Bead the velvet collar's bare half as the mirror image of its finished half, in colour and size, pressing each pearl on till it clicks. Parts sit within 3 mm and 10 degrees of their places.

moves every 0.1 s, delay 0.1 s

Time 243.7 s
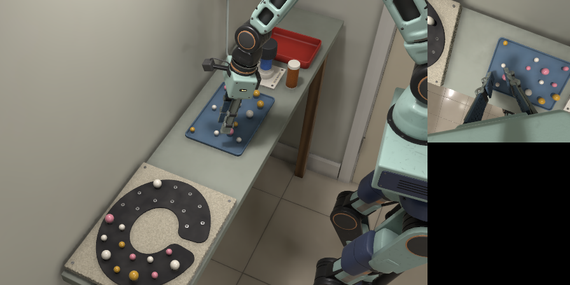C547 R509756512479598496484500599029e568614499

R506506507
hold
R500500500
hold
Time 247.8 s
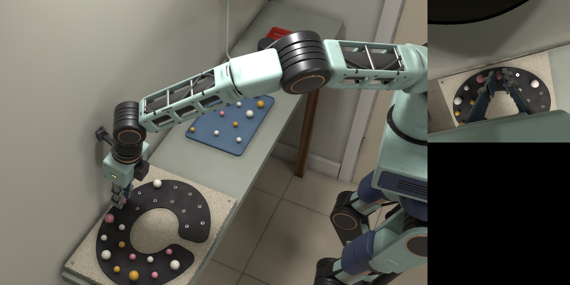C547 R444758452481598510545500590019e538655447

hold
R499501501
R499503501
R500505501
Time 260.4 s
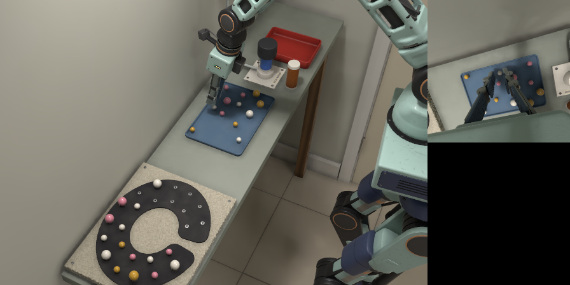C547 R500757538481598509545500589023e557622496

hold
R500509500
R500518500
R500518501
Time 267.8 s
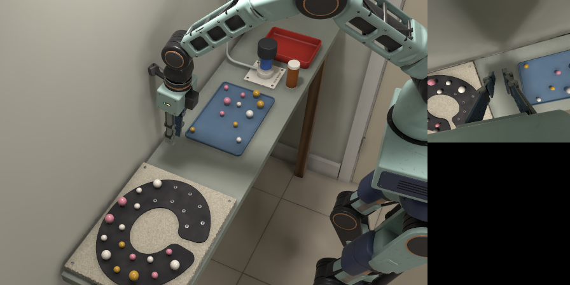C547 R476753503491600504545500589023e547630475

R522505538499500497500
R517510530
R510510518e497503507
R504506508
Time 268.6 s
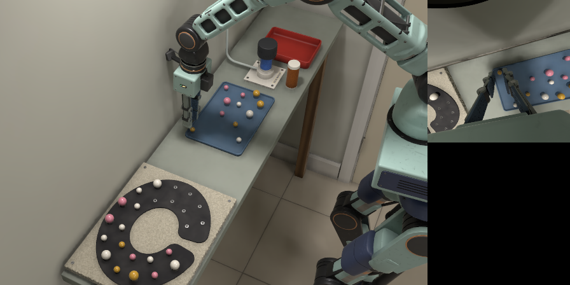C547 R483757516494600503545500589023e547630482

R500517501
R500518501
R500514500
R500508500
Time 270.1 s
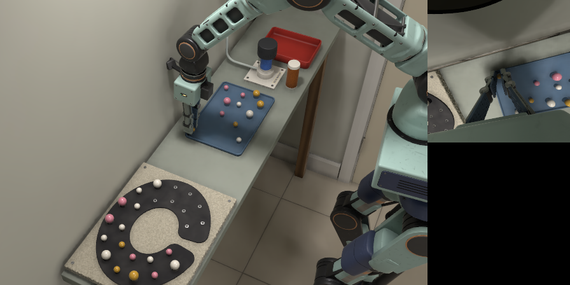C547 R483764517494600503545500589013e544634483

R500494500
R500482500
R498473492500499500500
R493471479500497500500
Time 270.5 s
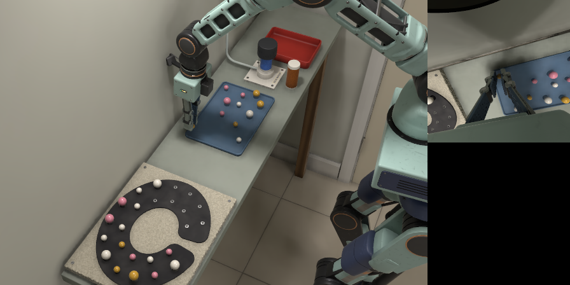C547 R483758515493600503544500590013e546630482

R488478467500496499500
R484488458500496499500
R483496454500495500500
R483499452500495500500
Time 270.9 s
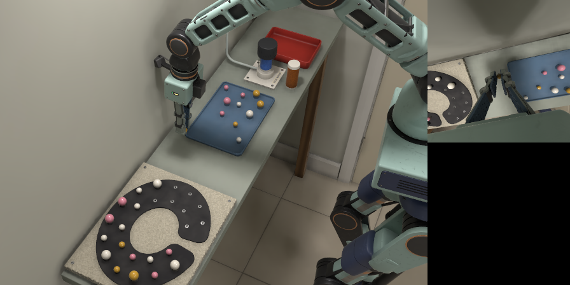C547 R477751499494600503538500592013e548629473

R484500452500495500500
R484500452500495500500
R483500452499495501500
R483501452499495501500
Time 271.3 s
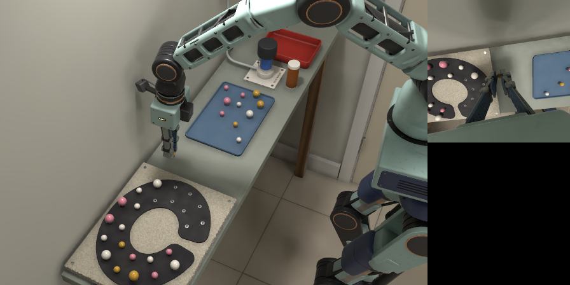C547 R470751478494600502532500595013e546632464

R484503454500496500500
R484505454500496500500
R486511460499496500500
R491517474e493518485
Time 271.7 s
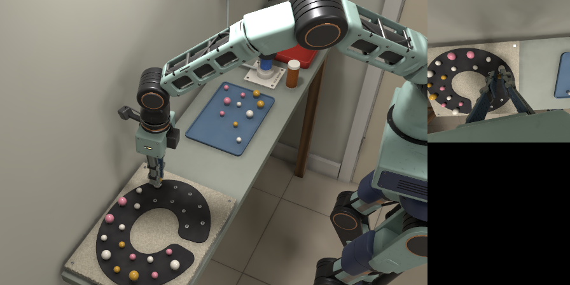C547 R463753459494600502526499597013e543639456

R495516487e495513490
R498508495500500501500e498505497
hold
hold
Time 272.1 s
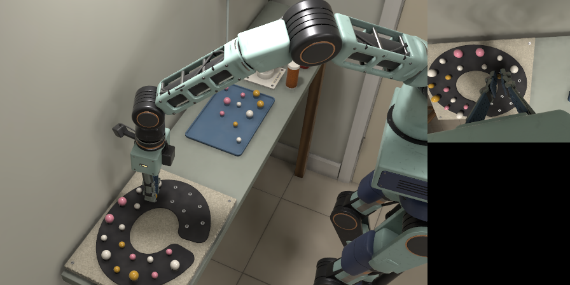C547 R462758455493600502525500597013e542643453

hold
R500501500
R500503500
R500505500
R500506500
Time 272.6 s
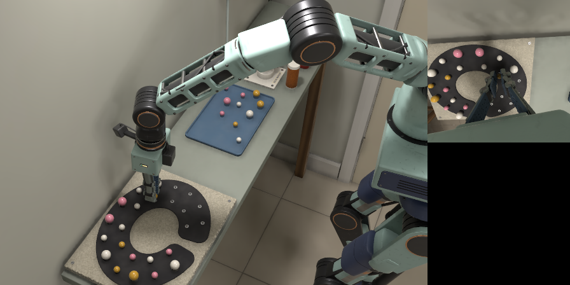C547 R462759455493600502525500597013e541643453

R500504500
R500502500
hold
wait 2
R500509500
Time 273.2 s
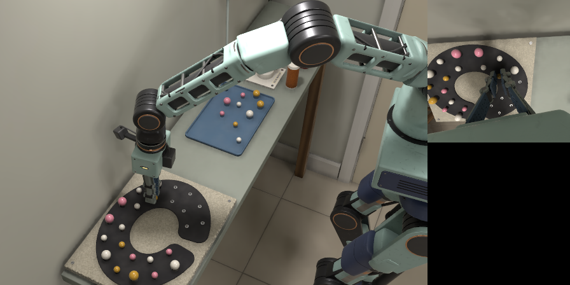C547 R462760455493600502525500597013e541644453

R500516500
R500517500
hold
hold
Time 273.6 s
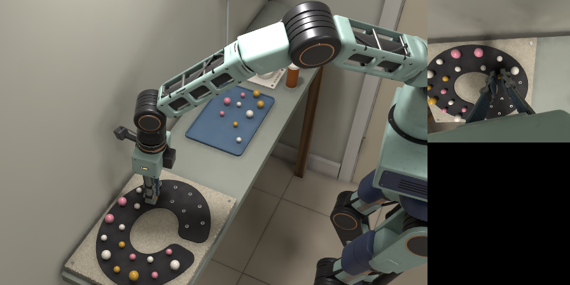C547 R462761455493600502525500597013e541645453

R501513500
R501512500
R501505500
R501499500
R501498500
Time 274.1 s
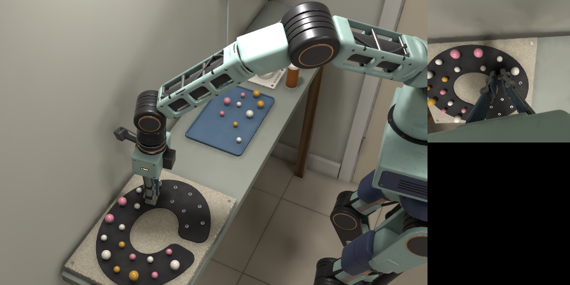C547 R462761455493600502525500597012e541644453

hold
hold
R501498500500500500510
hold
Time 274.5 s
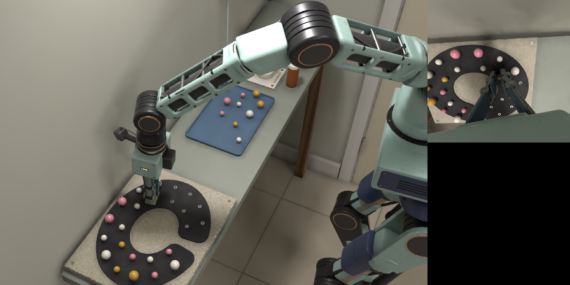C547 R462761455493600502525500597014e541644453

hold
hold
R500493501
R501481502
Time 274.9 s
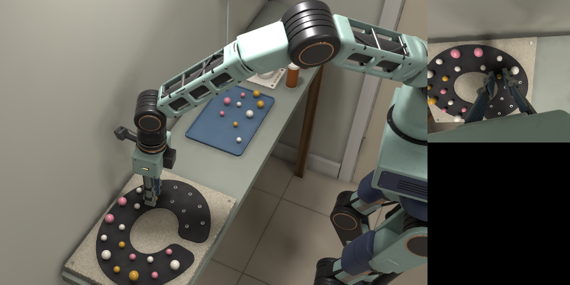C547 R462759456493600502525500597022e542643453

R509475510500501500500
R520478525501503501500
R528486537501504502500
R532493541501504502500
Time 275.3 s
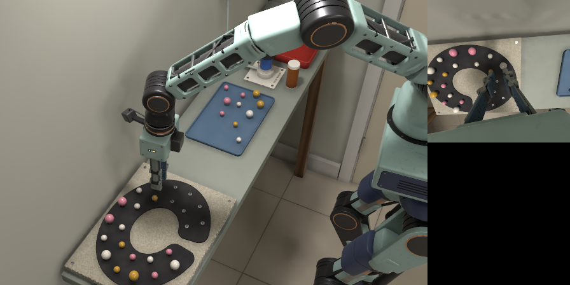C547 R469751465491600503528500596022e548632457

R533497542501504502500
R533499542501504502500
R533500541501504502500
R533500542501504502500
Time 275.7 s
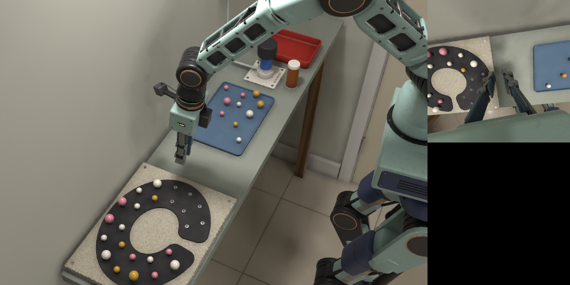C547 R484750483487599504534500594022e556621465

R533500542501504502500
R533500541502504501500
R533500541502504501500
R532500541501504502500
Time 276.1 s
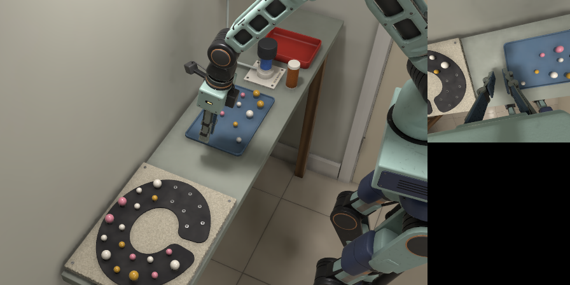C547 R498750501484599507539500592022e562615474

R533502542501504502500
R533506541501504502500
R528511534501503501500
R519518523501502500500
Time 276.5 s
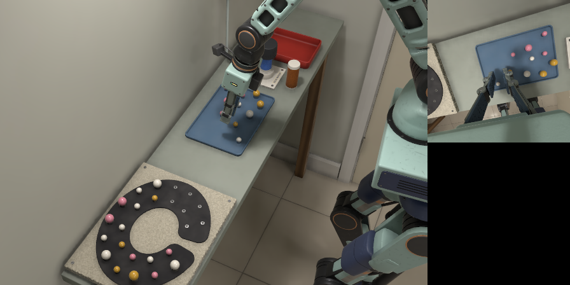C547 R512752518481598509544500590022e567612486

R509517512
R504510504
hold
hold
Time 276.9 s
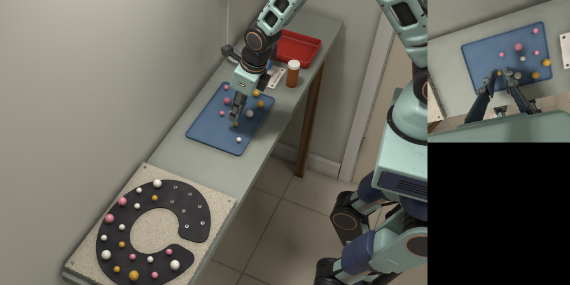C547 R514757521482598509545500589022e565614489

hold
R499509500
R500518500
R500519500
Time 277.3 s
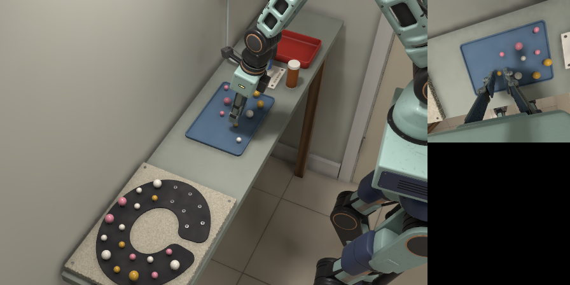C547 R514761521482598510545500589022e563616491

R500514500
R500507499
R500502500
R500500500
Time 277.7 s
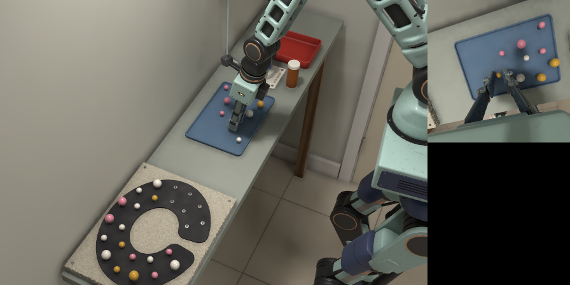C547 R514765521482598510545500589022e560618493

hold
R500500500500500500478
hold
hold
hold
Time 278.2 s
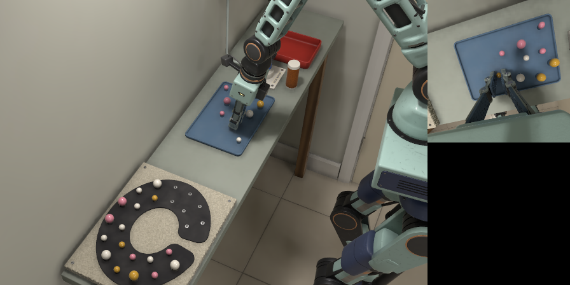C547 R514765521482598510545500589013e560618493

hold
hold
R500498500
R500488500
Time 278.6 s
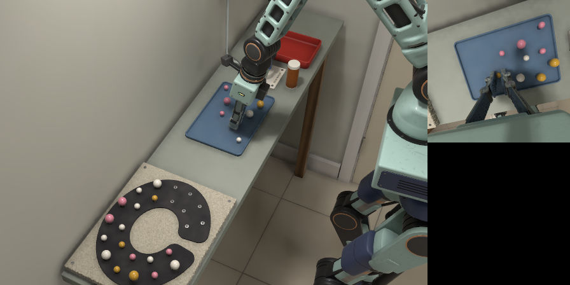C547 R514764521482598510545500589013e561618493

R498477498e512487484
R491473487e511487473
R481476473e506492466
R474485464e499498464
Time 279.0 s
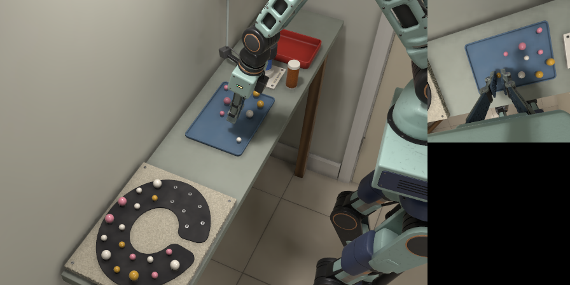C547 R510754515482598509545500589013e565613483

R471493459e493504466
R471499459e490507469
R471500458e490509470
R471500458e491510471
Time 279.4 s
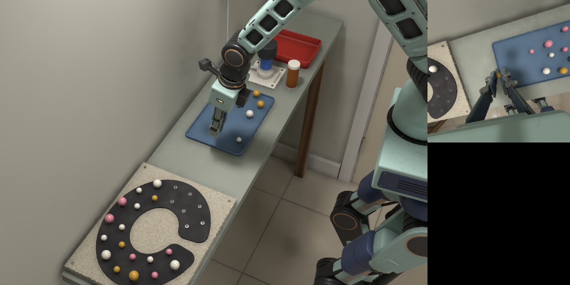C547 R498752497482598510545499589013e561616469

R470500457e492512471
R471500458e492513473
R471501458e492514474
R471503458e490517475
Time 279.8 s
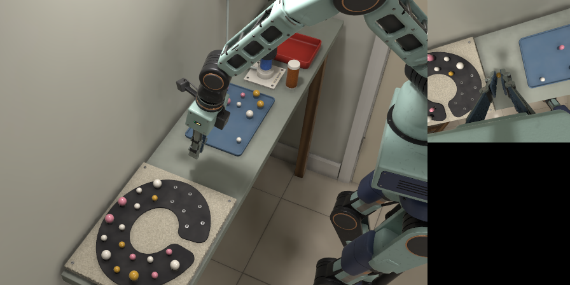C547 R485752479482598510545499589013e558622456

R473507461e490519478
R478512469e489518483
R486516481e490515490
R493511491499499501500e494509496
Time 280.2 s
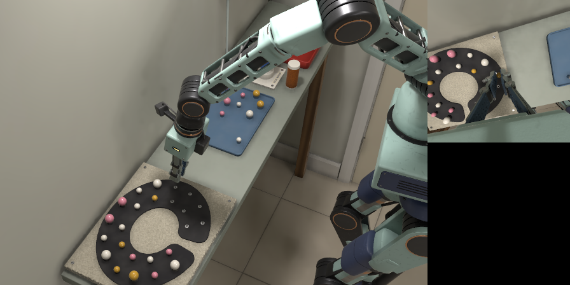C547 R476757466482598510545499589013e553630448

R499504498
hold
hold
R500502500
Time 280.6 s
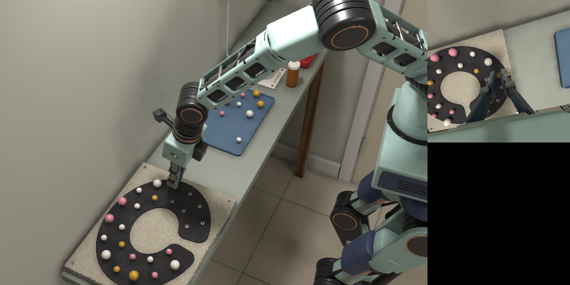C547 R475758465482598509544500590013e553631448

R500503500
R500505500
R500506500
hold
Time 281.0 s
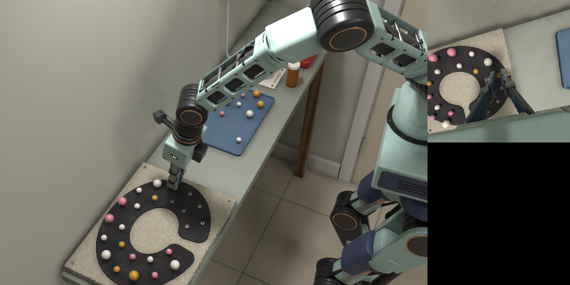C547 R475760465482598509544500590013e552632448

R500502500
hold
hold
R500509500
R500515500
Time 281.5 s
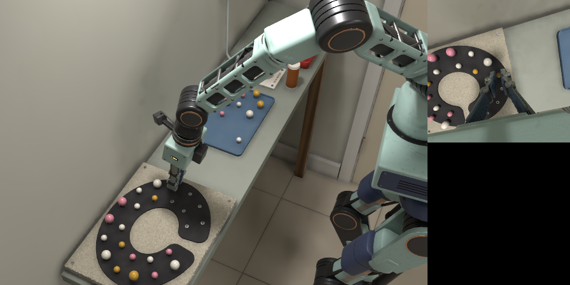C547 R475760465481598509544500590012e551632448

R500517500
R500516500
hold
hold
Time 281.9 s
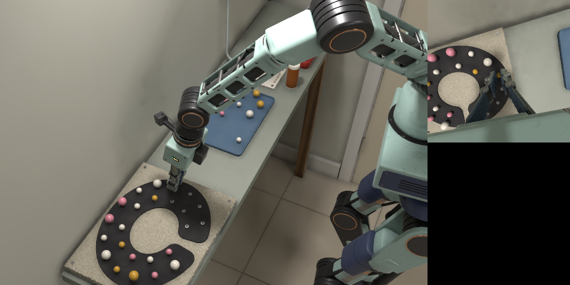C547 R475761465481598510545500590013e551632448

R500507500
R500499500
R500498500
hold
hold
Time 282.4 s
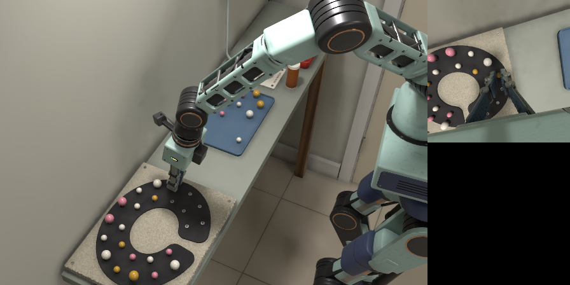C547 R475761465482598510544500590013e551632448

R500498500500500500510
hold
hold
hold
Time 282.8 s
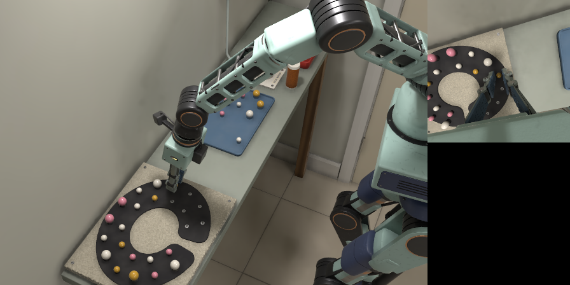C547 R475760465481598510544500590023e552632448

R501495503
R503485509500501500500
R508481521500503500500
R513486536500505500500
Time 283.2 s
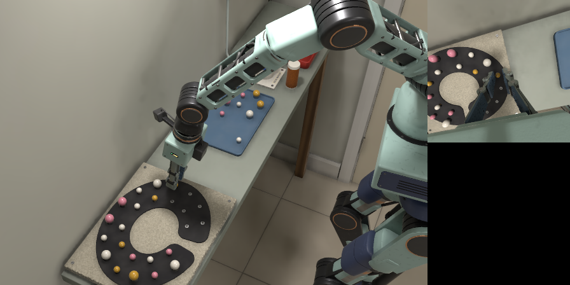C547 R476756467481598510545500589023e554628450

R516492547500508500500
R517497550500509500500
R518499550500509500500
R517500549500509500500
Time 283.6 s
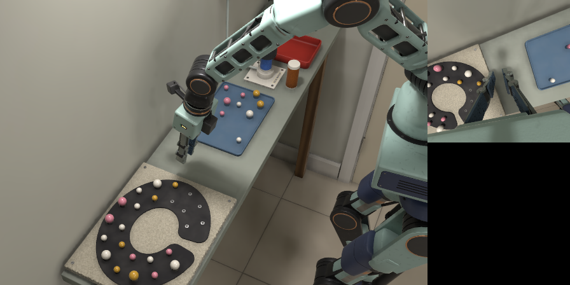C547 R483753487482598512555500583023e555623460

R518500550500510499500
R517500550500510499500
R517500549500509500500
R517500550501509500500
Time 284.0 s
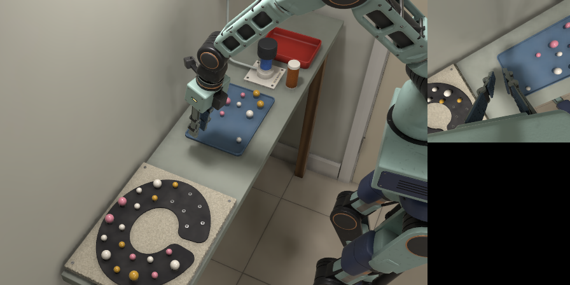C547 R491753509485598513567500574023e555621471

R517500549501509500500
R518500549500510500500e497502520
R518500549500510500500e497503521
R517500549501509500500
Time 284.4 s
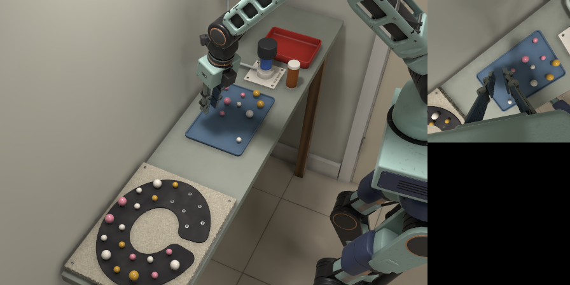C547 R498753530486598515577500564023e554622480

R517501549501509500500
R518502550500509500500
R515506543500507500500
R511511532
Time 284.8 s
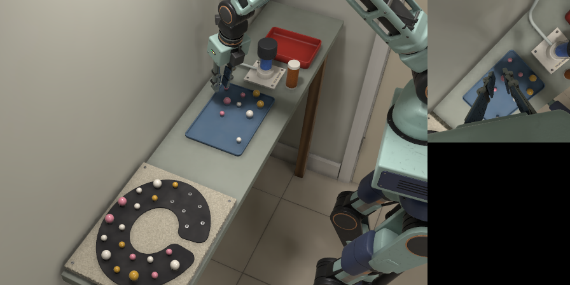C547 R507754554489598517585500553023e553624492

R506511519
R503506508
hold
R500499499
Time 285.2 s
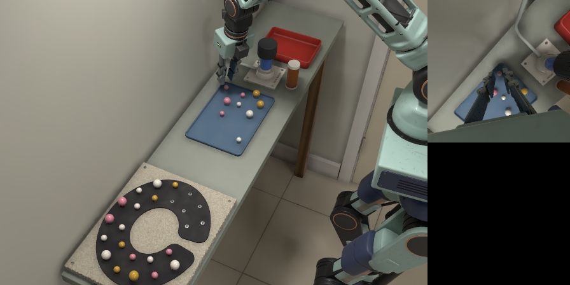C547 R508757559489598517585500552023e553626496

hold
R500505500
R500513499
R500518499
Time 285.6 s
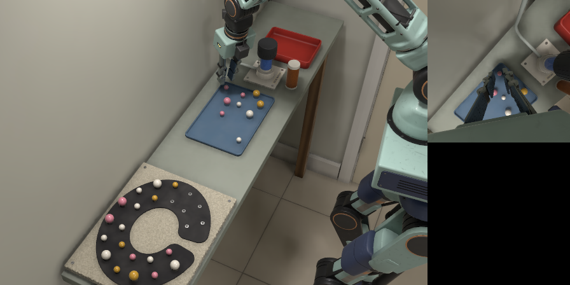C547 R508758558489598518585500552023e552627497

R500517500
R500511500
hold
hold
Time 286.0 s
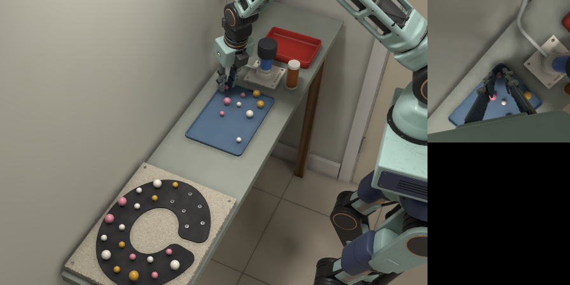C547 R508765558489598518585500552023e550630499

hold
R500500501500500500477
hold
R500500500
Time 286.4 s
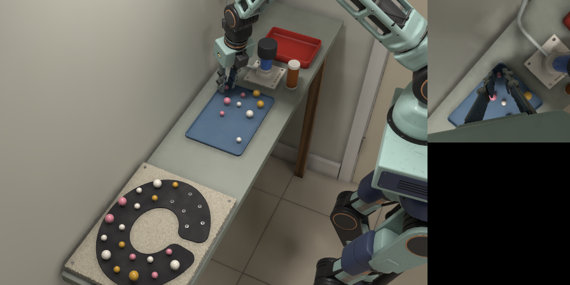C547 R508765558489598518585500552019e550630499

hold
hold
hold
R500493500
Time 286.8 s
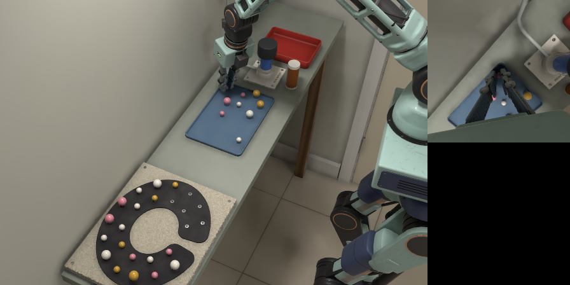C547 R508765558489598518585500552013e550630499

R500480500
R497472490500498500500
R491473472500495499500
R486481457500493499500
